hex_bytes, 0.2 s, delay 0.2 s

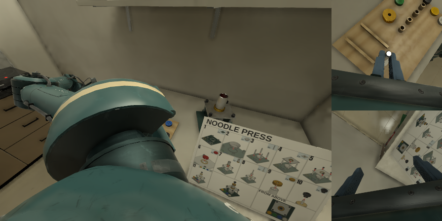R 382 229 -16, 0 100 0, -40 0 92, 110. L -341 446 541, 64 77 5, 9 -1 -100, 11. Base. Head 66 42. Camera 589, 0 66 75, 100 0 0

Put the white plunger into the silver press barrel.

800800800800800800000A037588DE7E37EA81EFFF800800800800800
